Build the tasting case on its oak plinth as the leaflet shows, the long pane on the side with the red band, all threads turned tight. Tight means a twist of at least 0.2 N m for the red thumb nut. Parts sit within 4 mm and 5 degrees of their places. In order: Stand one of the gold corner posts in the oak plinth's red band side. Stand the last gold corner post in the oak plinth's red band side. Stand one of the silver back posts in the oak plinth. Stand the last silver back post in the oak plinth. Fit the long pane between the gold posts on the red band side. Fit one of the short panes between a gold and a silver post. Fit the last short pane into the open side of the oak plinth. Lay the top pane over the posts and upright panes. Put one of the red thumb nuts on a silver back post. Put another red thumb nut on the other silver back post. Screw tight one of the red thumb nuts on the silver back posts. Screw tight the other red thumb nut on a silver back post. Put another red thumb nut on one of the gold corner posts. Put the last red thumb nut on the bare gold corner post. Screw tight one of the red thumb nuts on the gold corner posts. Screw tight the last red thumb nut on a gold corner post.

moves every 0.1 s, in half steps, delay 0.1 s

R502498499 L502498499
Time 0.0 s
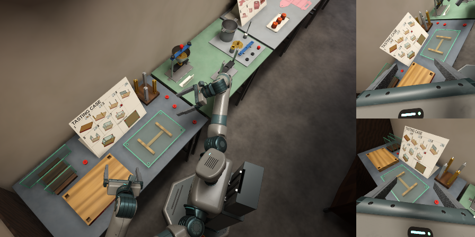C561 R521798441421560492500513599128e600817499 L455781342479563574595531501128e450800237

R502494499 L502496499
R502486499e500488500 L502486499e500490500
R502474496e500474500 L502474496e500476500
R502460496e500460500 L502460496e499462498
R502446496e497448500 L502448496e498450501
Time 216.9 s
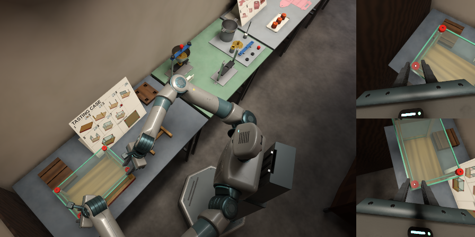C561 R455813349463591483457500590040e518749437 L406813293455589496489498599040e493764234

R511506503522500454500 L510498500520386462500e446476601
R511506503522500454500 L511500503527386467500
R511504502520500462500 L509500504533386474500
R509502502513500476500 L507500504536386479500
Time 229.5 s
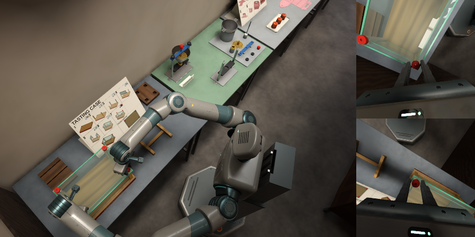C561 R457816350500600500476500403034e516748412 L407815293500600500600500500034e481766253

R504498501500356500500 L502496501500358500500
R503498503500356502500e487526499 L504496501500358500500
R502498501500358502500 L504498501500358500500
R502498501502362501500 L504498501500360500500
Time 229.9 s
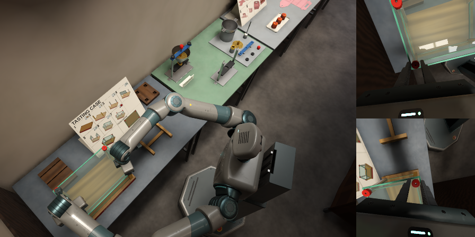C561 R457816350500600500556500417034e514752414 L407815294500600500567499574034e481765253

R504498501502366500500e494516493 L504498501500364500500
R504498501502366500500 L502496501500364500500
R504498501500362500500e495512495 L502496501500362500500e498490509
R504498501500358500500 L502496501500360500500
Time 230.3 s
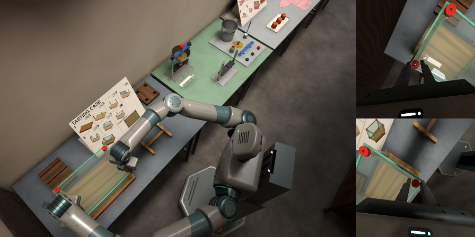C561 R457815350500600501598500482034e513755414 L407815293500600501493499600034e481764253

R502498501500358500500 L502496501498358500500
R502498501500358500500e493522496 L502496501500358500500
R502500501500358500500 L504498501500358500500
R502498501500356500500 L504498501500358500500
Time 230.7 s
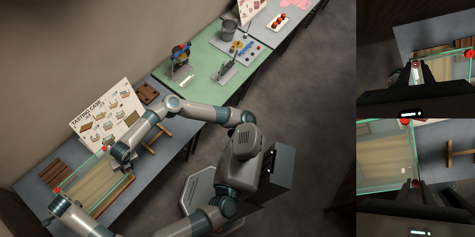C561 R457816350500600500579500561034e512758414 L407815294500600500422500563034e482762253

R504498501500356500500e495520495 L504498501500356500500e498490509
R504498501500356500500 L502496501500356500500
R502498501500360500500 L502496501500360500500
R502498501500396500500e496512493 L504498501500396500500
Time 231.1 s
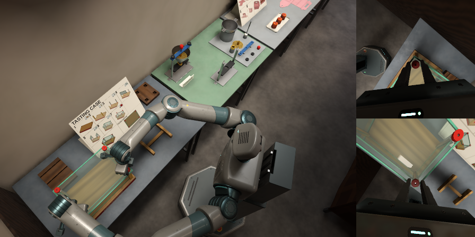C561 R457816350500600500507500600034e511761415 L407815294500600500401500484034e482760253

R502500501500444500466 L504500501500444500466
R502502501500516500500 L504500501500516500500
R504500501500578502500 L504500501500576500500
R504500501500620502500e503492495 L504500501500620500500
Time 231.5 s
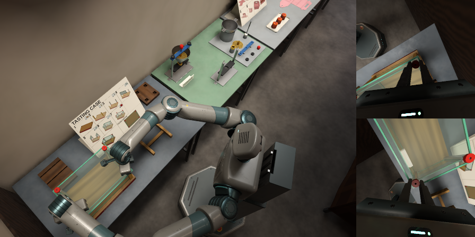C561 R457816350500600500482500598026e511762414 L407815294499600500409500459026e482760253

R502500501500638500500 L502500501500638500500
R503500503500642500500e505486495 L502500501500642500500
R502500501500644500500 L502500501500642500500
R502500501500644502500 L502500501500642500500
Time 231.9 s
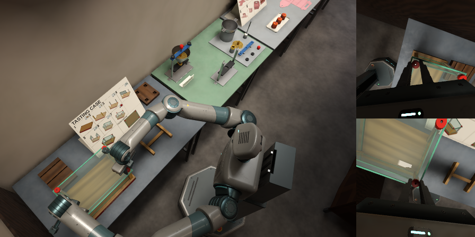C561 R457816350500600500557500582026e511760414 L408815294500600500407500535026e482762253

R502500501500644502500e504488493 L502500501500644500500
R502500501500642502500e506482492 L502500501500644502500
R502500501500642500500 L502498501500644502500
R502500501500642500500e506482492 L502498501500644502500e497506505
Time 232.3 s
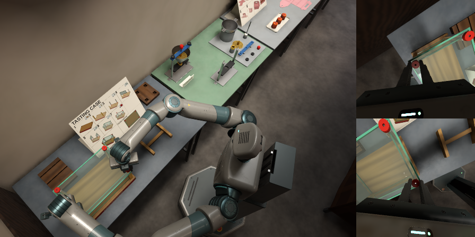C561 R457816350500600500599500513026e512757414 L408815293500600500464500593026e481763253

R502500501498644500500 L502498501502642500500
R502500501500644502500e510480491 L503498503502642500500
R502500501500644502500 L503498503502642500500
R502500501500642502500e509480487 L503498503502644500500
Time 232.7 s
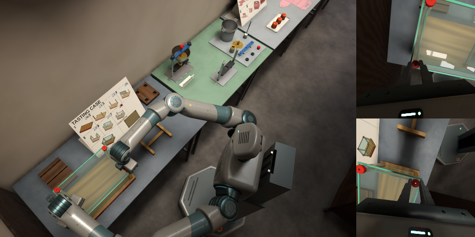C561 R457816350500600500576500435026e513753414 L408815293500600500545500589026e481764253

R503500503500642502500 L503498503502644500500
R503500503500642502500e509478486 L503498503502644500500
R503500503500644500500 L503498503502644500500
R503500503500644500500e510476481 L503498503502642500500
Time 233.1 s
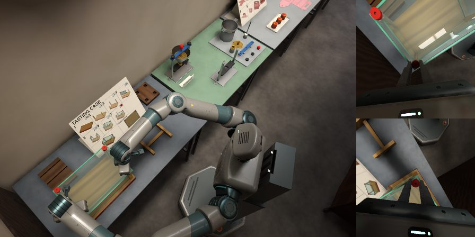C561 R457816350500600500503500400026e515749412 L407815293500600500596500526026e481766253

R503500503500644500500 L505498503500642500500
R504500501500642502500 L505498503500642500500e497504505
R504500501500642502500e511478477 L505498503500644500500
R504500501500642500500 L505498503500644500500
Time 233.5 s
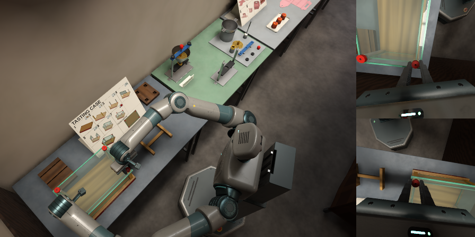C561 R457816350500600500428500431026e517744411 L407815293500600500584500446026e480767253

R503500503500644500500e514478472 L505498503500644500500
R503500503500644500500 L505498503500644500500
R503500503500640500500e515476468 L505498503500640500500
R504500501500604500500 L505498503500606500500
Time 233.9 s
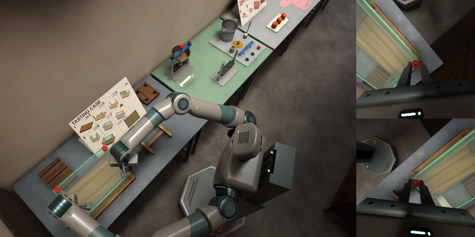C561 R457816350500600500400500508026e520739407 L407815293500600500516500401026e480767253

R504500501500560500500
L502498501502522500500
hold
hold
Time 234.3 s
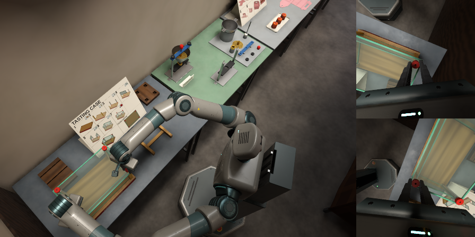C561 R457816350500600500410500543026e522736405 L407815293500600500480500402026e480768253

hold
R502500501502452500510 L505498503500454500510
R502500501502406500508 L505498503500406500508
R502498501500368500500e479536515 L505498503500370500500e499494504
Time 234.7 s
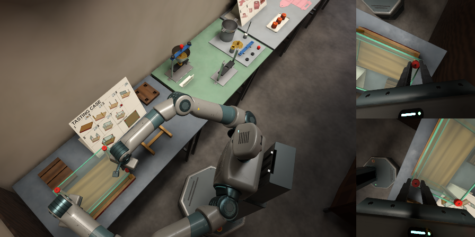C561 R457816350500600500405500532035e522737405 L408815293500600500492500400036e480768253

R502498501500358500500 L502496501502360500500
R505496503500358500500 L502496501502358500500
R504498501500358500500e480536513 L504496501500358500500
R504498501500358500500 L502498501500356500500
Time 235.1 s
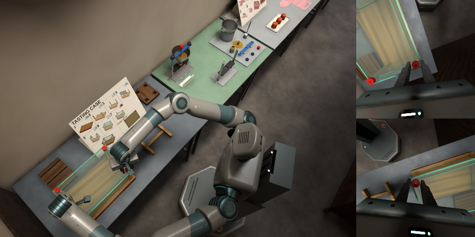C561 R457816350500600500412500453034e519742409 L408815294500600501567500425034e480767253

R502498501500356500500 L502498501500356500500
R504498501500358500500e483534506 L504498501500356500500
R502498501500358500500 L504496499500358500500
R502498501502358500500e488530501 L504496501500358500500e499490506
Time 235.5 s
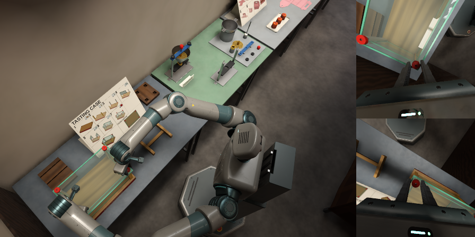C561 R457816350500600500476500403034e516747412 L407816294500600500600500500034e480766253

R502498501500356500500 L502496501500358500500
R502498501502356500500e489528497 L502498501500358500500
R502498501500358500500 L502498501500356500500
R504498501500358500500 L504498501500356500500
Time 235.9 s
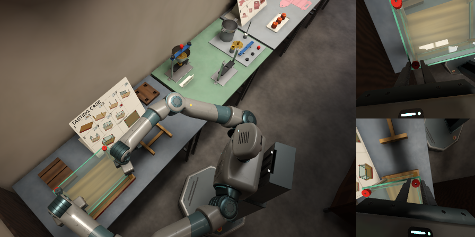C561 R457816350500600500556500417034e514751413 L407815294500600500567499574034e481765253

R504498501500358500500e490526500 L504496501500356500500
R504498501500358500500 L504496501500358500500
R502498501500358502500 L502496501500358500500
R504498501500356500500e493524496 L502498501500358500500e498492509
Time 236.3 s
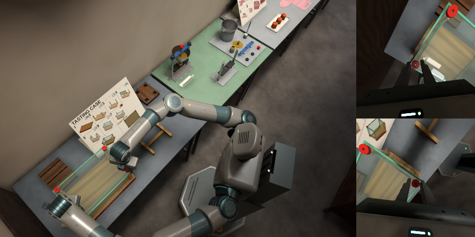C561 R457816350500600500599500486034e513755414 L408815294500600501490499599034e481764253

R502500501500356500500 L502498501500356500500
R502498501502356500500 L502496501498356500500
R504498501500358500500e492522494 L504496501500358500500
R504498501500358500500 L504498501500358500500
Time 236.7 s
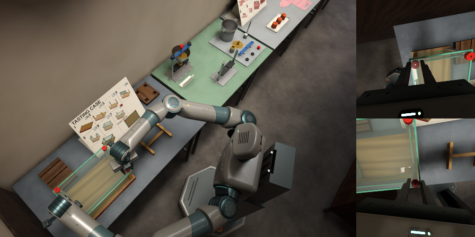C561 R457816350500600500576500564034e512759414 L407815294500600500419500559034e482762253

R505500503500358500500e495516497 L504498501500358500500
R502498501500356500500 L504498501500356500500
R502498501500364500500 L502496501500364500500
R502498501500404500500 L502498501500404500500e497492511
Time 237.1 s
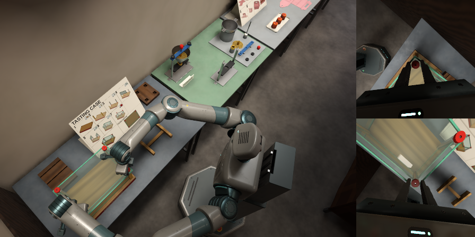C561 R457816350500600500504500600034e511761415 L407816294500600500402500480034e482761253

R502502501500456500466 L502500501500456500466
R504500501499530502500e500496500 L504500501500530500500
R504500501499588502500 L504498501500588500500
R504500501499626502500e501486494 L504498501500626500500
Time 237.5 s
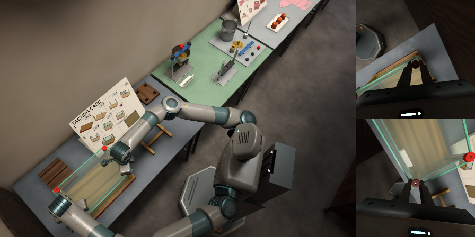C561 R457816350500600500485500599026e510763414 L407816294500600500408500462025e482760253

R502500501500638500500 L504498501500638500500
R502500501500642500500e504486491 L504498501500642500500
R502500501500642500500 L502498501500642500500
R502500501500644500500e506484492 L502498501500644500500
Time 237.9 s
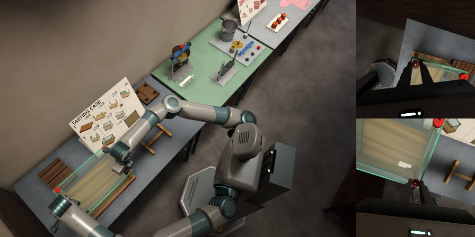C561 R457816350500600500560500580026e511760415 L408816294500600500408500539025e482762253

R502500501498644500500 L502498501500644500500
R502500501500644502500 L502498501500644500500
R502500501500642502500e506484492 L502498501500642502500
R502500501500642502500 L502498501500642502500
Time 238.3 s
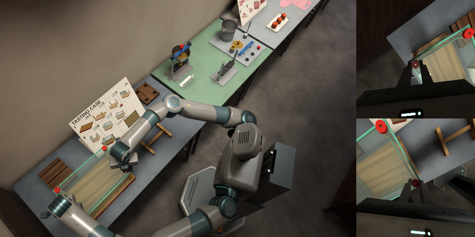C561 R457816350500600500600500509026e512757414 L408816293500600500468500595025e481763253

R502498501500642502500 L502498501502642501500
R502498501500644502500e506482490 L503498503502644500500e498504507
R503498503500644502500 L503498503500644500500
R503498503500644502500e510478489 L503498503500644500500
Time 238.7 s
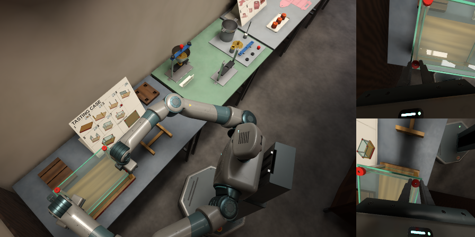C561 R457816349500600500573500432026e513754413 L407816293500600500549500587025e481765253

R503498503500642502500 L503498503502642500500
R502498501500642502500e513476487 L503498503502642500500
R502498501500642502500 L503498503502644500500
R502498501500644502500e512476481 L505498503502644500500
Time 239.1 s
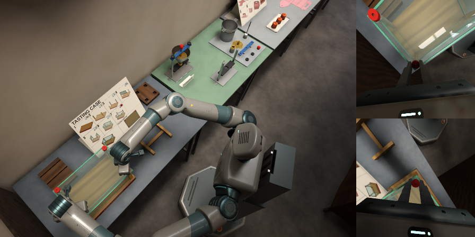C561 R457816349500600500499500400026e515750413 L407816293500600500597500523025e481765253

R503498503500644500500 L505498503500644500500
R503498503500644500500e511476479 L505498505500642500500
R505498503500642500500 L505498505500642500500
R504498501500642502500 L505498503500644500500
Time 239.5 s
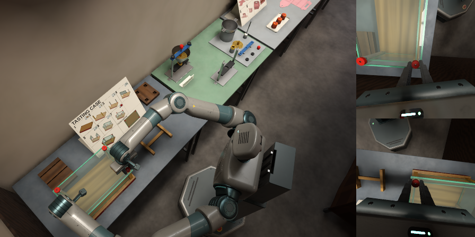C561 R457816350500600500425500434026e517745411 L407816293500600500582500443025e480767253

R504498501500642502500e514478474 L505498503500644500500
R504498501500644500500 L505496503500644500500e496504507
R504498501500636500500 L505496503502636500500
R503498503500596500500 L505496503502596500500
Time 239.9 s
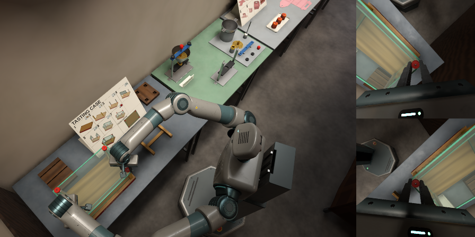C561 R457816350500600500401500512026e520740407 L407816293500600500512500401025e480768253

R503498503500552502500 L505496503502552500500
hold
hold
hold
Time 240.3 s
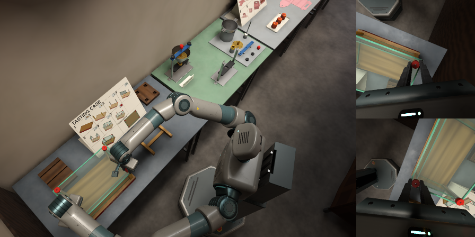C561 R457816350500600500410500543026e521738406 L407816294500600500480500402025e480768253

hold
R504498501500454500510e491514498 L504496501500456500510
R504498501500410500508 L504496501500410500509
R504498501500374500500 L504496501502376500500
R502498501500364502500e480534513 L502498501502366500500
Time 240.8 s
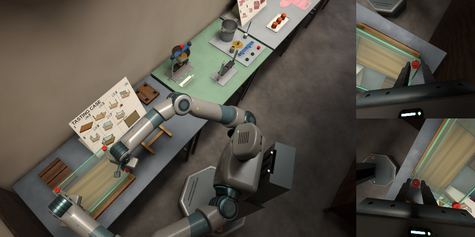C561 R457816350500600500403500523034e521739407 L407816293500600500499500400034e480768253

R500498502500362502500 L502498501502364500500
R502498501500362500500e483532508 L502498501500364500500e499494506
R504498501502362500500 L504496501500364500500
R502498501502362500500 L504496501500364500500
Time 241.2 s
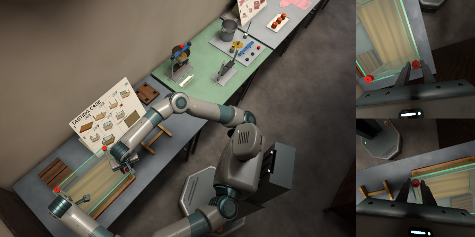C561 R457816350500600500415500447034e518743410 L407816294500600500571500429034e480767253

R504498501500362500500e483534506 L504498501500364500500
R502498501500362500500 L502498501500364500500
R503498503500362500500e487528505 L502498501500364500500
R502498501500362500500 L503496503500364500500
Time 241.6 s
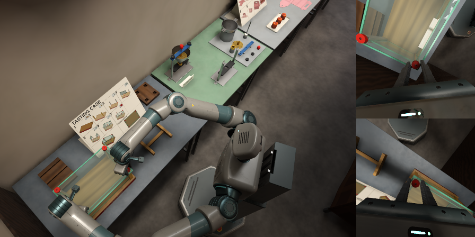C561 R457816350500600500480500402034e516748412 L407816293500600500600500501034e481766253

R504498501500362500500e487528499 L504498501500364500500
R504500501500362500500 L504498501500364500500e499492506
R504500501502362500500 L504498501500364500500
R504498501500362500500e489526497 L502496501500364500500
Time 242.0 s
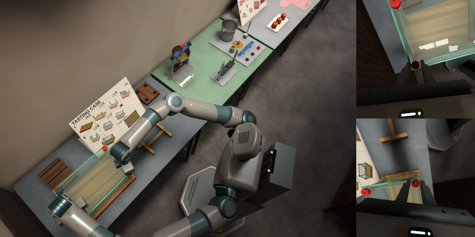C561 R457816350500600500558500418034e514752414 L408816294500600500569500572034e481765253

R502498501500362500500 L502496501500364500500
R502498501500362500500 L502496501500364500500
R502498501500362500500e493524496 L504498501500364500500
R502498501500362502500 L504498501500364500500
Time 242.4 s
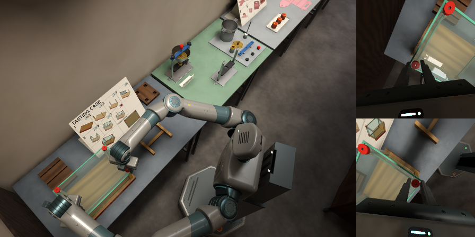C561 R457816350500600500599500485034e512756414 L407816294500600501497499600034e481764253

R504498501500362502500 L504498499500364500500
R504498501500362500500e493520496 L502496501500364500500e498490509
R502498501500362500500 L502496501500364500500
R502498501500370500500 L502496501500372500500
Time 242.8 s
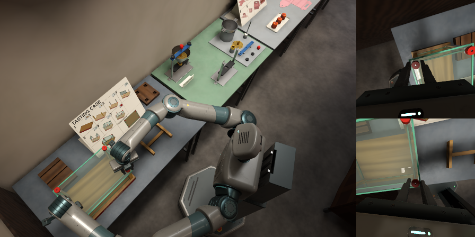C561 R457816350500600500579500561034e511759415 L407816293500600501426499567034e482763252

R504498501500406500500 L504498501500408500500
R502498501500458500466 L504498501500458500465
R502498501500530500500e502494491 L504498501500530500500
R502500501500588502500 L502498501498588500500
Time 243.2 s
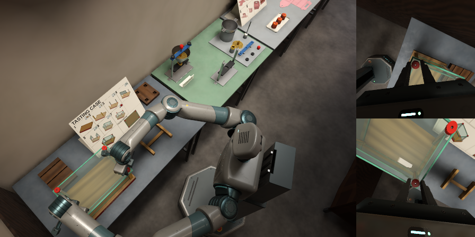C561 R457816350500600500531500595026e511762415 L407816294500600501401500515025e482762252

R505500503500624502500 L502498501498626500500
R503500503500638502500e504486493 L502498501498638500500
R503500503500642500500 L502498501500642500500
R502500501500644500500 L502498501500642500500e497508505
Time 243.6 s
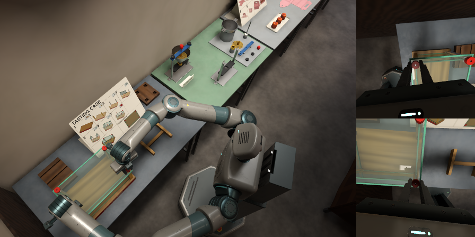C561 R457816350500600500579500562026e511759415 L407816293500600500427500568025e481763253

R502500501500644500500 L502498501500644500500
R502500501500642500500e505482488 L502498501500644500500
R502498501500642500500 L502498501500644502500
R502498501500642502500 L502498501502642501500
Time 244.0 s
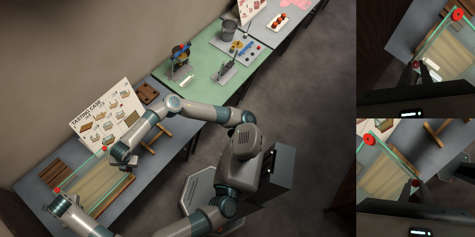C561 R457816350500600500598500482026e512756414 L407816293500600500502500600025e481764253

R504498501500644502500e507480488 L502498501502642501500
R504498501500644502500 L504498501500642500500
R503498503500644500500e509478486 L505496503500644500500e495504505
R503498503500642500500 L505496503500644500500
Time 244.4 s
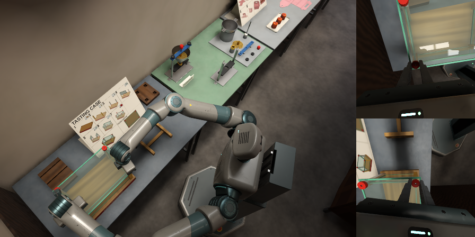C561 R457816350500600500553500415026e514752413 L407816293500600500575500566025e481766253

R503498503500642500500 L503496503500644500500
R505498503500642502500e508478484 L503496503500642500500
R505498503500642502500 L503496503500642500500
R504498501500642502500e511474477 L505496503500644500500
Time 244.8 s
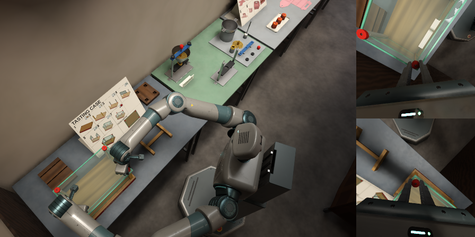C561 R457816350500600500473500404026e516748412 L407816293500600500599500488025e480766253

R504498501500644500500 L505496503500644500500
R504498501500636500500e510480475 L505496503500636500500
R503498503500598500500 L505496503502598500500
R503498503 L502496501500554500500
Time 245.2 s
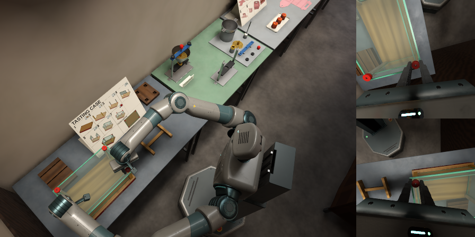C561 R457816349500600500411500455026e518743410 L407816293500600500559500419026e480768253

R503498503500520500500
hold
hold
hold
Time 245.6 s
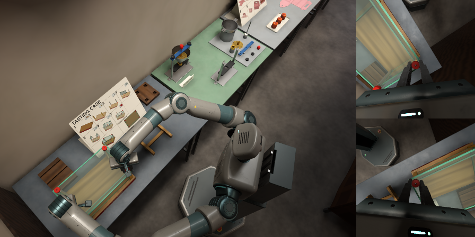C561 R457816350500600500403500476026e519742409 L408816293500600500539500408025e480768253

L502498501500540500500
L502498501500578500500e498498507
L503498503500610500500
L503496503500612502500
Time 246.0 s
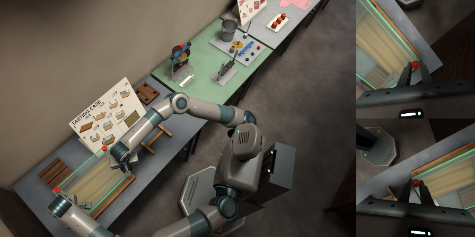C561 R457816350500600500403500476026e519742409 L407816293500600500522500403026e480768253

L505496503500582500500
L505496503500544500500
hold
hold
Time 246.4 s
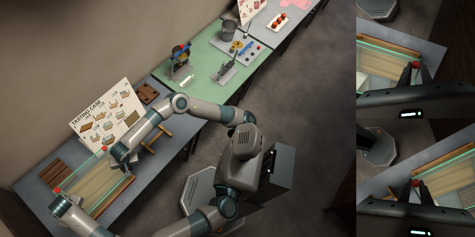C561 R457816350500600500403500476026e519742409 L408816293500600500472500404026e480768253

hold
R504498501500500500516 L503496503500502502516
hold
hold
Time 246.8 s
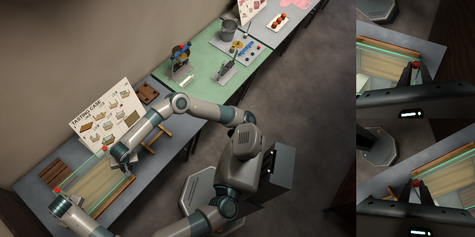C561 R457816350500600500403500476033e519742409 L408816293500600500470500404033e480768253

R502498501 L504498499500500500500
R502494501 L504494499
R506468507500500502500 L504470499502498500500
R510442516499500506500 L502440501503498503500
